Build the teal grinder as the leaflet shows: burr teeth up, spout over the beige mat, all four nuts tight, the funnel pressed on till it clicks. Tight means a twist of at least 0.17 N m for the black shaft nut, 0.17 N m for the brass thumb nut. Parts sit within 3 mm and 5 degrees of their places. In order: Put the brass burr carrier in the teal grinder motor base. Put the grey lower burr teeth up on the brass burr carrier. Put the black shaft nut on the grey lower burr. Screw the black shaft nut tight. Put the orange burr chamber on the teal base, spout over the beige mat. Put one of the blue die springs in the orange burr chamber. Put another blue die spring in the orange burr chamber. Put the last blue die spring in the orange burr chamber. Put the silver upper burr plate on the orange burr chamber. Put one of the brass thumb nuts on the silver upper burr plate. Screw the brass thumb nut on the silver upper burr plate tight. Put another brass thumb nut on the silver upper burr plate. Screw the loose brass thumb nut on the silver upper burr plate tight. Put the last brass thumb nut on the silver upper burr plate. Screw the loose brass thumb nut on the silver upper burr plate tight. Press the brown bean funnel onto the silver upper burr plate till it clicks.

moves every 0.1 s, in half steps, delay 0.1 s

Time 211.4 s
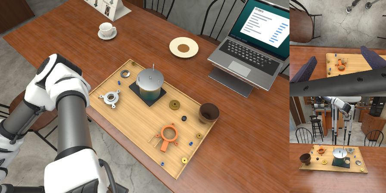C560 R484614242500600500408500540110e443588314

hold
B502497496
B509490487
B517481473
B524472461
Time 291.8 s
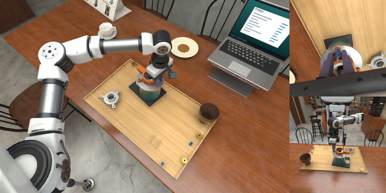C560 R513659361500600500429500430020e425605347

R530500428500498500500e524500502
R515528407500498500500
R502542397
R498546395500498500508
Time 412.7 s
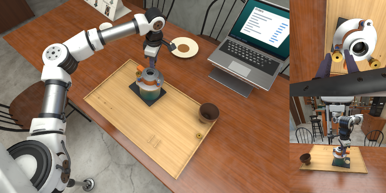C560 R506656385500600500489500401032e425608347

R500500500500378500500
R500500500500378500500
R500498500500380500500
R500500500499380501500
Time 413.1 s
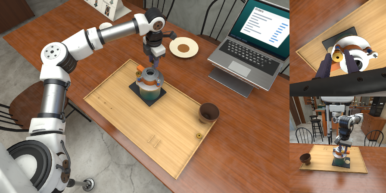C560 R506656385501600500569500428032e425606347

R500500500499378501500
R500500500500378500500
R499500501500378500500
R500500500500378500500
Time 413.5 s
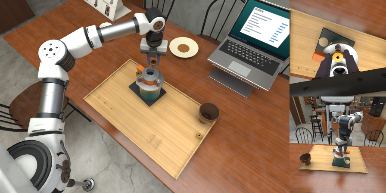C560 R506656385500600500600500506032e425602346

R500500500499378501500
R501500499499380501500
R500500500501380501500
R500500500500382500485e501486496
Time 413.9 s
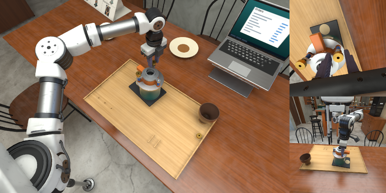C560 R506656385500600500559500580032e426598345

R500498500500400500500
R500500500499428501500
R500500500500484500500
R500500500500540500500
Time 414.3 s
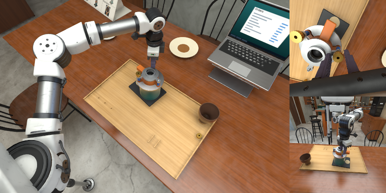C560 R506656385500600500501500600025e426596344

R500500500500586500500
R500500500500610500500
R500500500500620500493
R499500499500622500504
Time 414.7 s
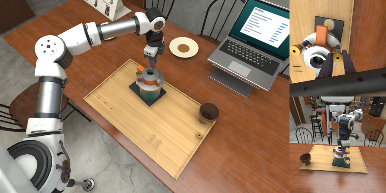C560 R506656385500600500560500580023e426600345

R499500499499622499500
R499500499499622499500
R499500499500622500500
R499500499501622499500
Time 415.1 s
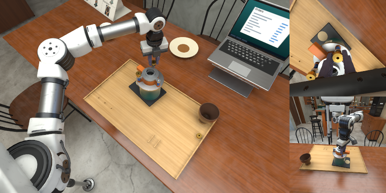C560 R506656385500600500600500505023e425603346

R499500499499622499500
R499500499499622499500
R499500499499622499500
R499500499500622500500
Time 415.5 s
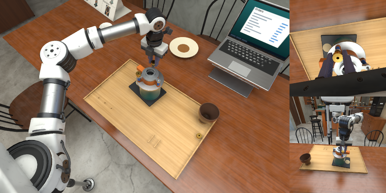C560 R507656385500600500568500427023e425607347

R499500499500622500500
R499500499500622500500
R497500500500624500500
R497500500500624500500
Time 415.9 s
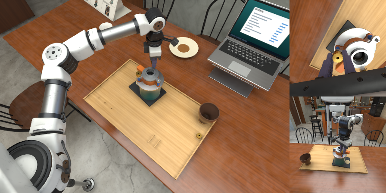C560 R507656385500600500487500401023e425609348

R497500500500622500500
R497500500500622500500
R497500500500622500500
R497500500500622500500
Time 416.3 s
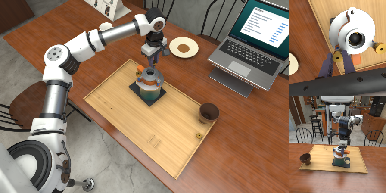C560 R507656385500600500415500448023e426611348

R497500500499622499500
R497500500499622499500
R499500501500622500500
R499500501500618500515
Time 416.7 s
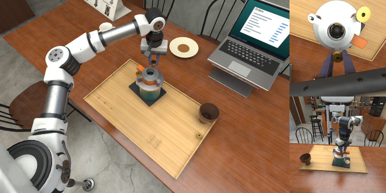C560 R506656385500600500405500532023e426613348

R499500501501600499509
R499500501501576499500
R500500500500542500500
R501500499500516500500
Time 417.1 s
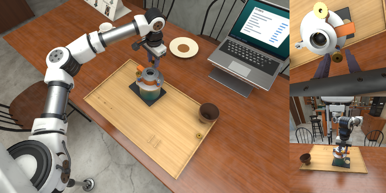C560 R506656385500600500444500583037e425614348

hold
hold
hold
hold
R500500500500472500500
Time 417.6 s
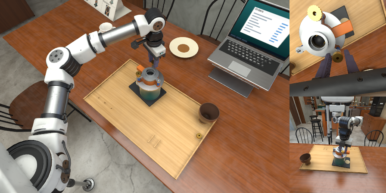C560 R506656385500600500446500584032e425614348

R500500500499442501500
R500500500499412501500
R500500500500392500500
R500500500500380500500e497500500
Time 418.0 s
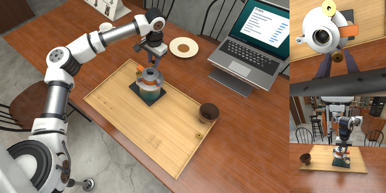C560 R506656385499600500414500551032e426613348

R500498500500378500500
R500500500500378500500
R500500500500378500500
R500500500500378500500
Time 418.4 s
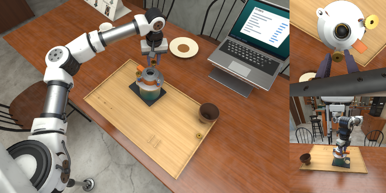C560 R506656385500600500406500467032e425612348

R500500500499378501500
R500500500499378501500
R500500500500378500500
R500500500500378500500
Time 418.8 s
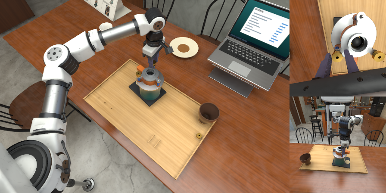C560 R506656385500600500465500406032e425609348

R500500500500378500500
R500500500500378500500
R500500500500378500500
R500500500500378500500
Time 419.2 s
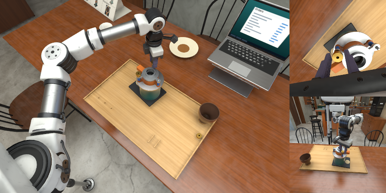C560 R506656385500600500550500413032e425606347

R500500500500378500500e501492499
R500498500500378500500
R500500500499378501500
R500500500499378501500
